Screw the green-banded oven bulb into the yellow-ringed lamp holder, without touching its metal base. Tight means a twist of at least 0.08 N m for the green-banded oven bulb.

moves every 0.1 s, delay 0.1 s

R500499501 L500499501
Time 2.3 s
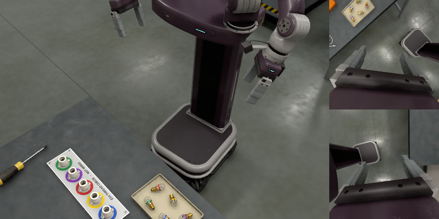C547 R469694531524593473432496426094e485588581 L564687441466594495509508599094e577593500

B502502501
B508506503
B517511505
B526517507
B533523510
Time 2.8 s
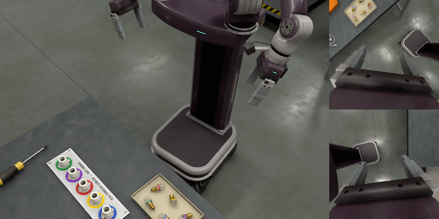C547 R470694523524593473433496425094e484588572 L565686435466594494508509599094e578593492

B540528513
B545532514
B550535515
B553538517
R500500501 B557540518
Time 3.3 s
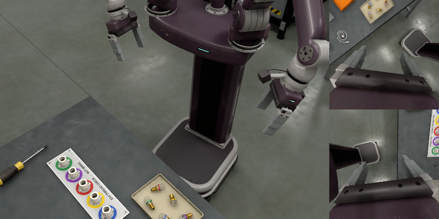C547 R471694488526593474438496422094e483588539 L571687405466594493502508600094e581593464

B558540518
B556539518
B554538517
B552537516
B547533514
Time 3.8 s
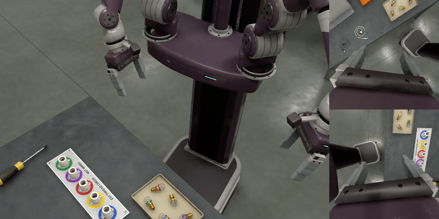C547 R476694447528593476443496418094e485588499 L581687370466594491496508600094e587593431

B541529513
B535525511
B528520509
B521514506
B512508504
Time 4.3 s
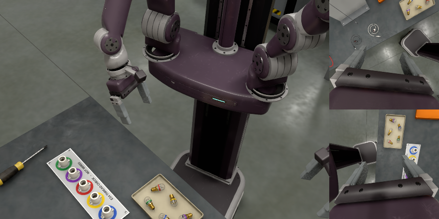C547 R480694422528593478446496416094e487588476 L588687349467594490492508599094e591593411

hold
hold
hold
hold
hold
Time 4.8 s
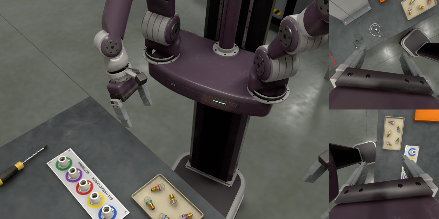C547 R480694422528593477446496416094e487588474 L588687350467594489492508599094e591593410

hold
hold
hold
R498518493498503498500
R497536483496505495484
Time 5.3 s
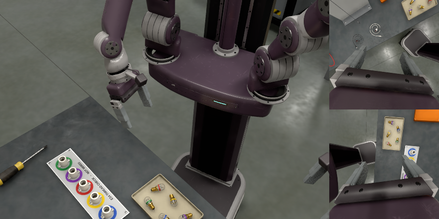C547 R480697420529593476445496417094e485590471 L588687350467594489492508599094e591593410

R496544478495506494500
R496544478495507495482
R497544480495508495500
R498543480494508494484
R499543480493508494500
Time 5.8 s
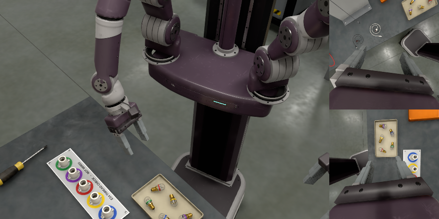C547 R479721408536586465435497424045e472608451 L588687349467594490492508599094e591593410

R500543480493509494484
R501544480492510493500
R502543480492510492500
R503542481492511491500
R504538484492511492500
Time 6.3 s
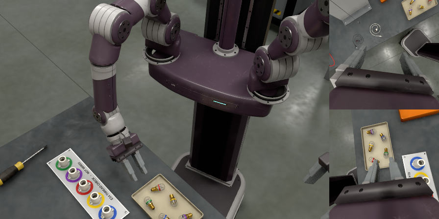C547 R480745397542576449423499436029e465634440 L588687349467594489492508599094e591593410

R503523491494508495500
hold
hold
hold
R500500501
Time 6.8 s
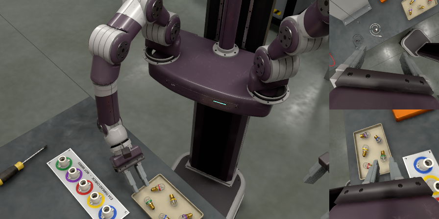C547 R481751395541571443419500442029e464642439 L588687350467594490492508599094e591593410

hold
R504506498
R510517492
R513522489
R512519489
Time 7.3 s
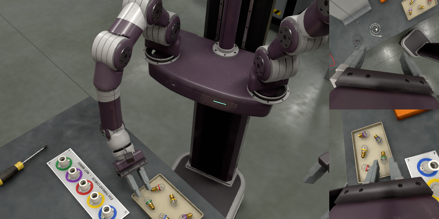C547 R485758391541571443419500441029e467648435 L588687349467594490492508599094e591593410

R508513491
R505508494
R503504497
hold
hold
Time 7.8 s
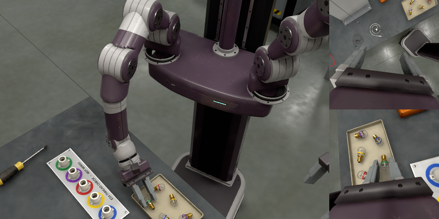C547 R487761388541571443419500442029e469653433 L588687349467594490492508599094e591593410

R499499501499500500489
hold
hold
hold
R500499501500500500497
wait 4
R500499502
hold
hold
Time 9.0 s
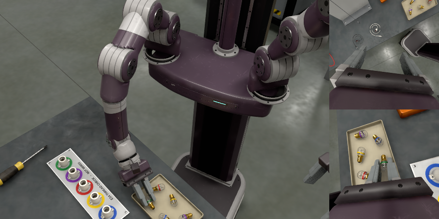C547 R487761388541571442419500442021e469653433 L588687349467594490492508599094e591593410

hold
R500489501
R500478501
R500466501
R500461501
R500472501
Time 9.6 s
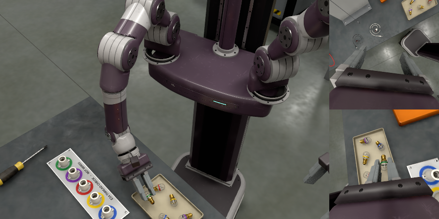C547 R487749388541571442419499442021e470641436 L588687349467594490492508599094e591593410

R500489501
hold
R499500500500500499500
R500499501
hold
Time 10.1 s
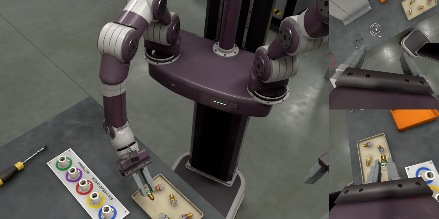C547 R487746388541571442419500442021e470638436 L588687349467594490492508599094e591593410

hold
Re502502505 Le500500500
Re506504512 Le501500500
Re508506516 Le500500500
Re508506517 Le501500500
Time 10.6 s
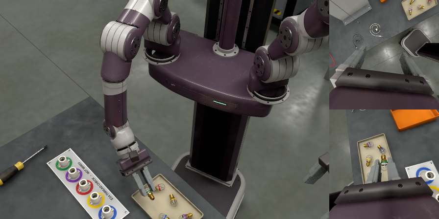C547 R487746388541570442419500442021e473640441 L588687349467594490492508599094e591593410

Re508507517 Le501500500
Re509508518 Le501500500
R499499501500499501500e508506516 Le500500500
R496496501502495507500e506498509
R493493502504490512500
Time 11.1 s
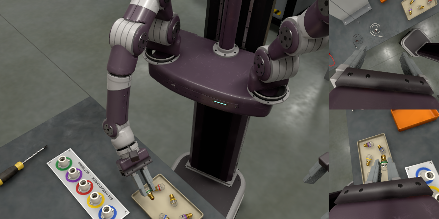C547 R487746388540573444421497439021e477642449 L588687349467594490492508599094e591593410

R490491502504489514500
R489492502504489515500
R487493502505488515500
R485493503505488515500
R484494503505489515500
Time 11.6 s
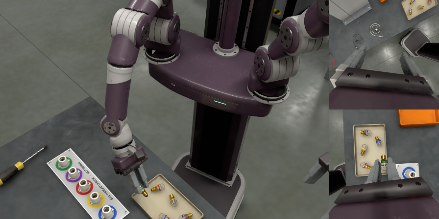C547 R480742389529586458438483423021e478633446 L588687349467594490492508599094e591593410

R484494502504489515500
R483495503504488514500
R481496503505488514500
R480497503505489515500
R480498503505489515500
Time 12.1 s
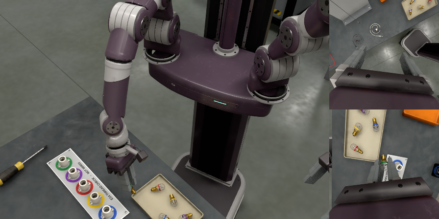C547 R469739389510595470463476410021e477626442 L588687349467594490492508599094e591593410

R480498504505488515500
R480498504505489515500
R482499504504490514500
R484501504504491512500
R485502504504491512500
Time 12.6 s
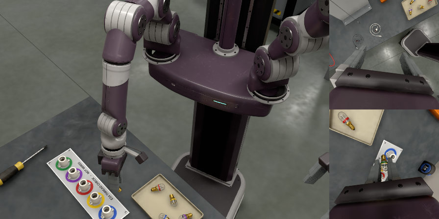C547 R460739390491597478487477404021e476621433 L588687349467594490492508599094e591593410

R483502504504490513500
R480501503504489515500
R480501504504489515500
R482503504504489515500
R483505503505489516500
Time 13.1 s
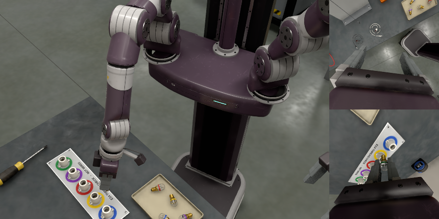C547 R451740391473594481510483402021e479627437 L588687350467594490492508599094e591593410

R485506503505489516500
R486506503504489516500
R488507503504489515500
R490508503504489515500
R493507503504491513500
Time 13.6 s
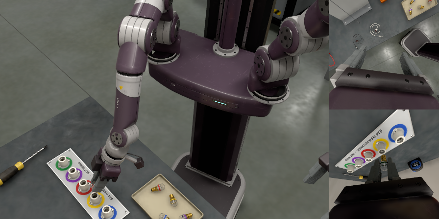C547 R445744392452585480533497406021e483637439 L588687349467594490492508599094e591593410

R496504502502495507500
R499501502
hold
hold
hold
R499505500
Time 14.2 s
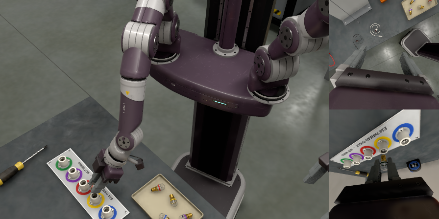C547 R444745392447583480537500407021e484639440 L588687349467594490492508599094e591593410

R498510499
R498511499
R499510500
R500508501
R500505501
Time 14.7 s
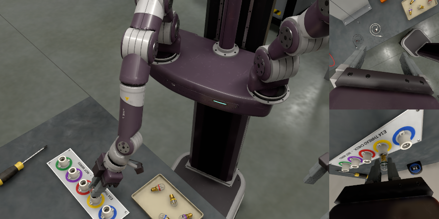C547 R443751391447583480536501407021e484644438 L588687349467594490492508599094e591593410

R500504502
R500504502
R500502501
hold
R500500501500500500500
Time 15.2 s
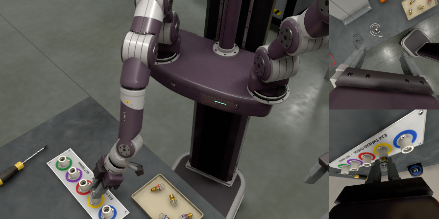C547 R443753391447582480537500407021e484646438 L588687349467594490492508599094e591593410

hold
R500500501500500500511
hold
hold
hold
R500499502500500499505
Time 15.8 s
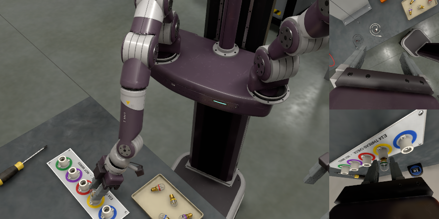C547 R443753391447582480537501407032e484646438 L588687349467594490492508599094e591593410

R500499502502500494500
R499499501505500488500
R499499500506500485500
R499499500506500485500
R499498500506500485500
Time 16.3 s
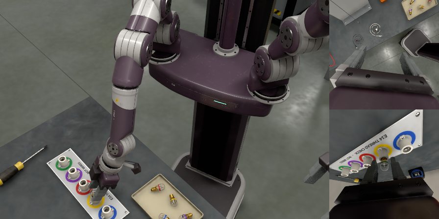C547 R443753391462591486537501407037e476640432 L588687349467594490492508599094e591593410

R499498501505500484500
R499499501505500484500
R499500501506500485500
R500500501506500485500
R501500500505500485500
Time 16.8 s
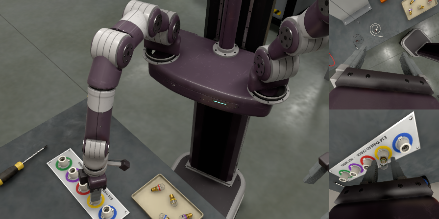C547 R442753391488599496537501407037e465637426 L588687349467594490492508599094e591593410

R501499500502500490500
hold
R500499502500500499500
hold
hold
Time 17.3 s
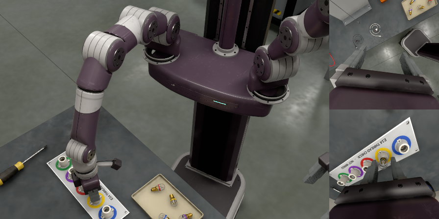C547 R443752391500600500537500407037e462638427 L588687349467594490492508599094e591593410

R500500501500479500500
R500500501500459500500
R500500501500451500500
R500499501499450500500
R499499501499450499500
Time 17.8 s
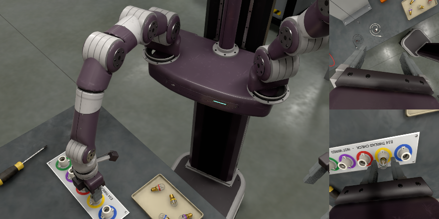C547 R443753391500600500581500442037e463639427 L588687349467594490492508599094e591593410

R499499502500451499500
R499500502500451500500
R500499501499450500500
R500499501499450500500
R499499501499451500500
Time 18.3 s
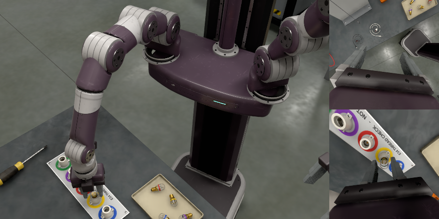C547 R443753391500600500595500530037e462639427 L588687349467594490492508599094e591593410

R499500501500451500500
R499500501500450500500
R500500502499450500500
R500499502499454500500
R500499501500471500500
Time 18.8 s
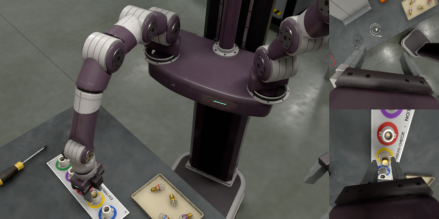C547 R442753391500600500535500594037e462639427 L588687349467594490492508599094e591593410

hold
hold
R500499501500500500480
hold
hold
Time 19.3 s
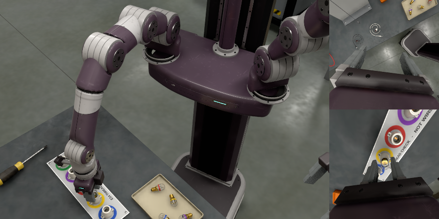C547 R442753391500600501517499598021e462639427 L588687349467594490492508599094e591593410

R499499500
R499499500499501500500
hold
hold
R499499500499522500500
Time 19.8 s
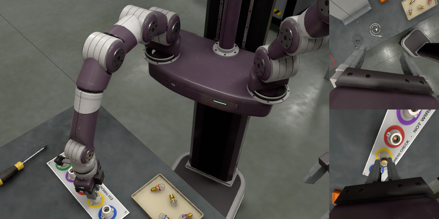C547 R442753391501600501518499598021e462639427 L588687349467594490492508599094e591593410

R499499500500544500500
R499499500500554501500
R499499499500554501500
R499499499500555501500
R499499499500555501500
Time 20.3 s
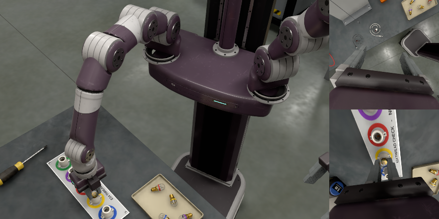C547 R442753392500600500593500537021e462639427 L588687350467594490492508599094e591593410

R499499499500554500500
R498499499500554500500
R498499499500555501500
R498499499500555501500
R498499499500555501500
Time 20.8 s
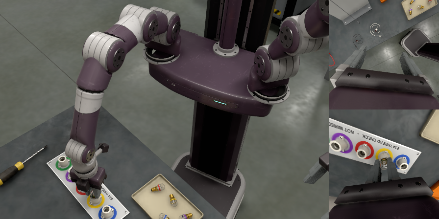C547 R443753392500600500587500450021e462639427 L588687349467594490492508599094e591593410

R498499499500554501500
R498499499500555501500
R498499499500555501500
R498499500500554501500
R497499500500554501500
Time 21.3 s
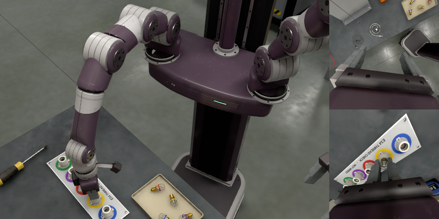C547 R443753391500600500505500400021e462639427 L588687349467594490492508599094e591593410

R497499500500554501500
R498499500500555501500
R498499500501555501500e499499496 Le500501500
R498499500501555501500
R498499500500554501500
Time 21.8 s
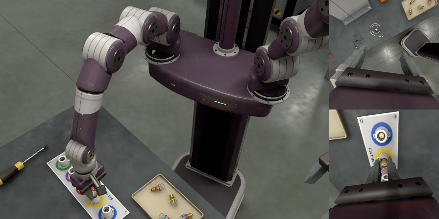C547 R443753391500600501419500442021e462639426 L588687349467594490492508599094e591593410

R498499500500554501500
R498500501500555501500
R498499501501552501510
R498499501501533501508
R498499501500512501500
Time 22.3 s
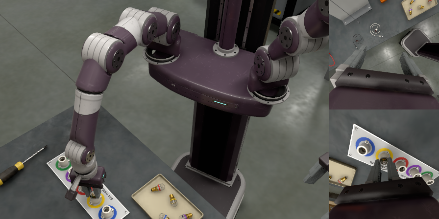C547 R443753391500600501403500524021e462639426 L588687349467594490492508599094e591593410

hold
hold
hold
hold
hold
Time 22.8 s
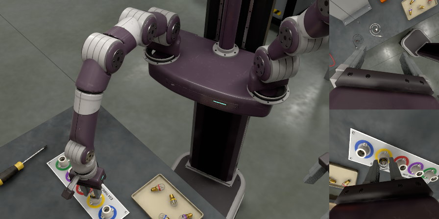C547 R442753391500600501403500526029e462639426 L588687349467594490492508599094e591593410

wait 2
R500500501500477500500
R500500501499454499500
R500499501499445499500
R500499501499444500500
R500499501500445500500
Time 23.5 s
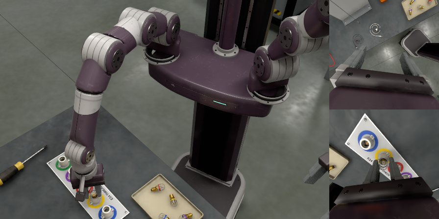C547 R442754391500600500407500463029e462639426 L588687349467594490492508599094e591593410

R500499501500445500500
R500499501500444499500
R500499501499444499500
R499499501499444499500
R500499501500445500500
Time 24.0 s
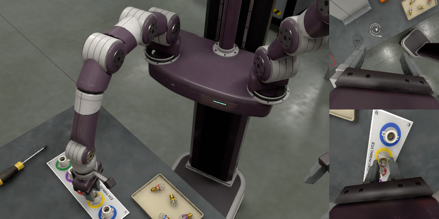C547 R442753391500600500495500400029e462639426 L588687349467594490492508599094e591593410

R500499501500444500500
R500499501499444499500
R500499501499444499500
R500500501500444500500
R500500501500445500500
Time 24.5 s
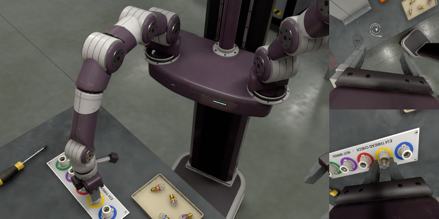C547 R442753391500600499577500436029e462639427 L588687349467594490492508599094e591593410

R500499501499444500500
R500499501499444500500
R500499502500444500500
R500499502500445500500
R500499501499444499500
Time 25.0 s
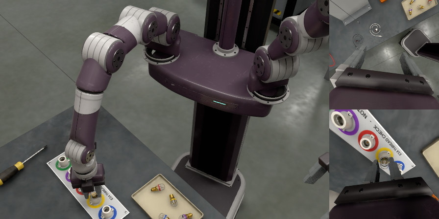C547 R442753391500600500594500534029e462639427 L588687349467594490492508599094e591593410

R500500501499444499500
R500500501500444500500
R500499501499444500500
R500499501499444500500
R499499501499444500500
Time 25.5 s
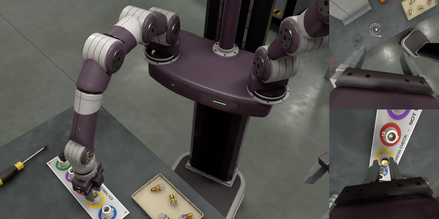C547 R442754391501600500519500598029e462640427 L588687349467594490492508599094e591593410

R500499501499444500500
R500499501499444500500
R500499501500448500500
R499499501500467500500
hold
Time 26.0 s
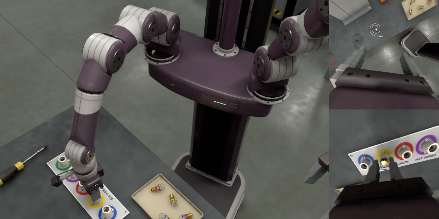C547 R442754391500600501429499570029e462640427 L588687349467594490492508599094e591593410

hold
R500499501500501500488
hold
hold
hold
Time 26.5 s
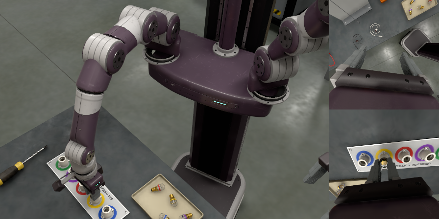C547 R442753391500600501426499568021e462640427 L588687349467594490492508599094e591593410

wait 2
R500499502500523500500
R500499502500546500500
R500499501500554500500
R500500501500555500500
R501500501500555500500e498499497 Le500501499
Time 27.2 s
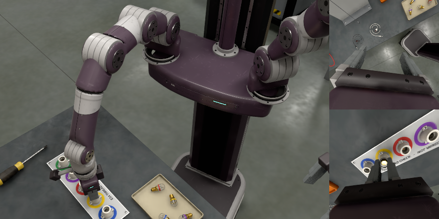C547 R442754391500600500481500598021e462640427 L588687349467594490492508599094e591593410

R501500500500556500500
R501500500501556500500
R500500499501555500500
R500500499501555500500
R500500498500556501500
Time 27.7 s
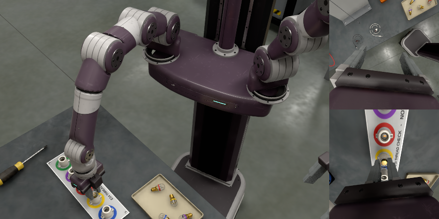C547 R442754392501600500575500567021e462639426 L588687350467594489492508599094e591593410

R500500498500556501500
R499500498500555500500
R499500498500556500500
R498500498500556501500
R498500498500555501500
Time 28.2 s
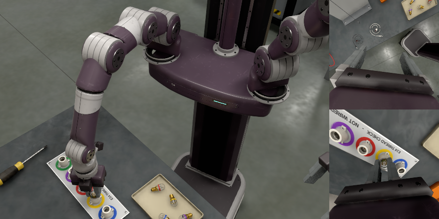C547 R443754392500600501595500470021e462640426 L588687350467594490492508599094e591593410

R497500498499555501500
R497500498499556501500
R497500498500556501500
R496500499500555501500
R496500499500556502500
